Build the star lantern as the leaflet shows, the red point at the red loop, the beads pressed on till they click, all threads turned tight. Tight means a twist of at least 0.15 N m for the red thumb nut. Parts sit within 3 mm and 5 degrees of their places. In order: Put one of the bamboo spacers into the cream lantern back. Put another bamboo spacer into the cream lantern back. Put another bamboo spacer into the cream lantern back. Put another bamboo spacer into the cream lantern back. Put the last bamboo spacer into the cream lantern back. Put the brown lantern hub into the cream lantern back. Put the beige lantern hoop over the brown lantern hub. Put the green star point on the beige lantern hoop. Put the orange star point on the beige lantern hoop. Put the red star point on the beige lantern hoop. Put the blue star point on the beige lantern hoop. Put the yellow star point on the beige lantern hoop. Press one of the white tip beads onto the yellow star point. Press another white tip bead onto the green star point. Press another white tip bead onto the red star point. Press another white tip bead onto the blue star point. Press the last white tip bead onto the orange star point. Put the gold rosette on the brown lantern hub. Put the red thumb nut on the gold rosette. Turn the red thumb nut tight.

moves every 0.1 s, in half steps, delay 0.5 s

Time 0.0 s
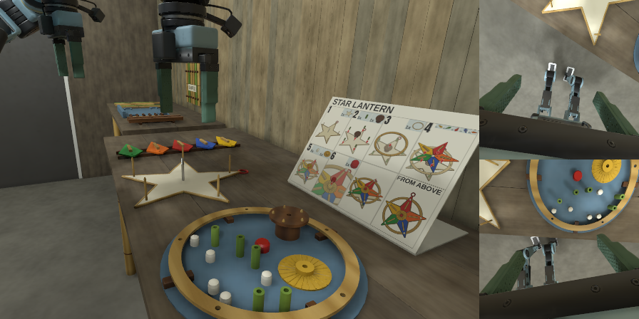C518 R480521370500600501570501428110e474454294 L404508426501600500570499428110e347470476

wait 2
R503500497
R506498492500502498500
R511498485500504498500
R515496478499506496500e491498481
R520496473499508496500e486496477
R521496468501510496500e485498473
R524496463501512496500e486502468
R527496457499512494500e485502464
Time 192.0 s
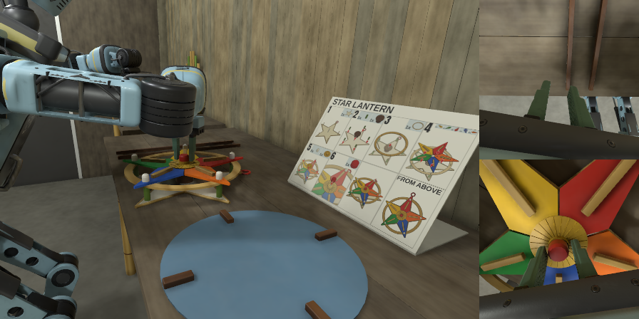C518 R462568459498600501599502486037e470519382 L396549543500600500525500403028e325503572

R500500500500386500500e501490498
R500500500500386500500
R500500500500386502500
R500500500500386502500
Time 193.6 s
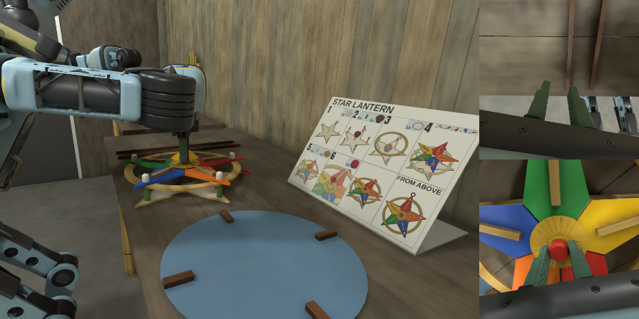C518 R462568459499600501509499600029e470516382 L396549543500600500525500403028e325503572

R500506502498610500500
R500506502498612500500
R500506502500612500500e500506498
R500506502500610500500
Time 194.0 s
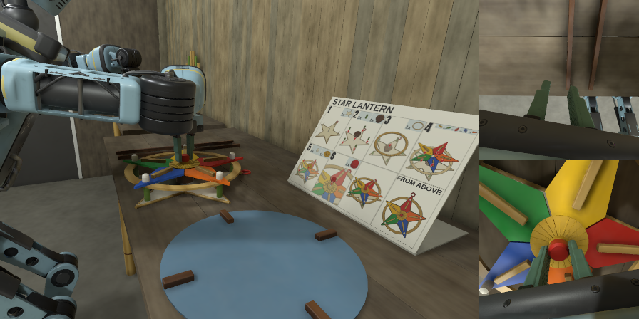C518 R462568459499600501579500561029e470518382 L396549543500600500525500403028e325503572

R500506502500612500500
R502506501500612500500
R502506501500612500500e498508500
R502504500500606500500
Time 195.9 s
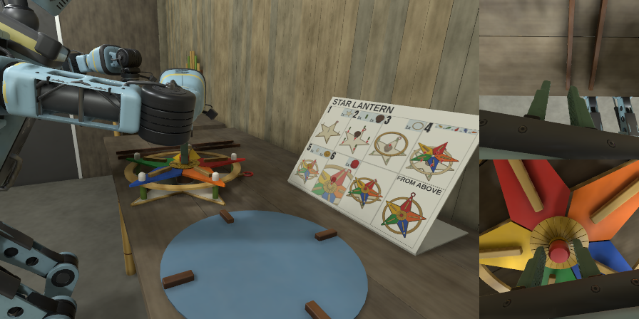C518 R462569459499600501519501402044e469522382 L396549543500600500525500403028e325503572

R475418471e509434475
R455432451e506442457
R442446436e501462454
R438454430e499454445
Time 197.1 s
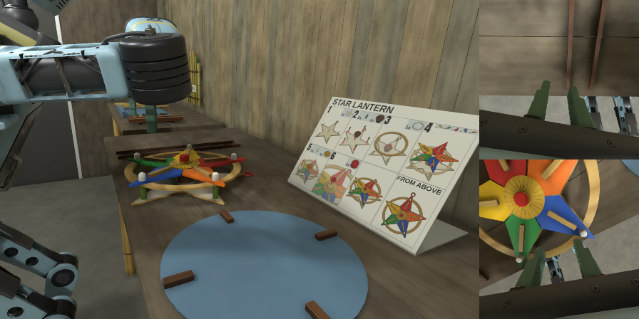C518 R445542439499600502519502402044e470502368 L396549543500600500525500403028e325503572

hold
hold
hold
hold
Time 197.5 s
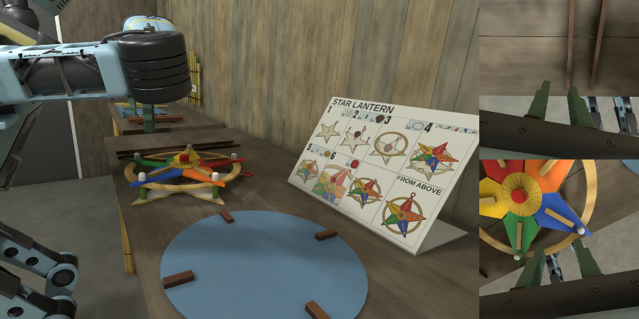C518 R444541438499600501519501402044e470502367 L396549543500600500525500403028e325503572

hold
hold
hold
hold
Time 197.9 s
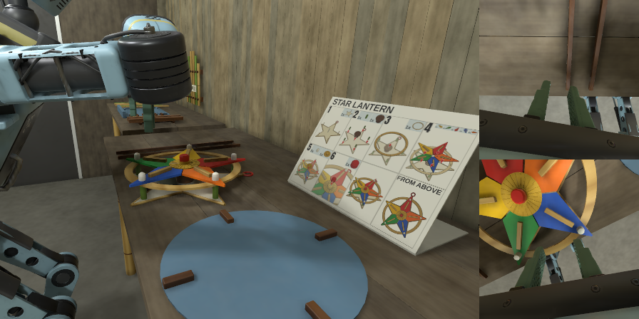C518 R444541438499600501519501402044e470502367 L396549543500600500525500403028e325503572

done
